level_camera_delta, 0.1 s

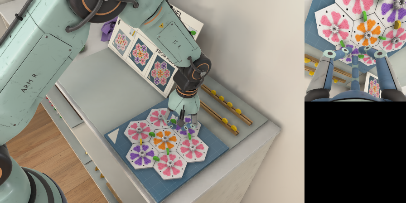R 83 700 556, -6 100 1, -75 -5 66, 19, tips 0 -17 147, 16 9 146, -15 9 146. Base. Camera 776, 0 73 68, 100 1 0

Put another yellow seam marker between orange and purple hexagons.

R547500515500490497499i500500500m500500500 B500500500
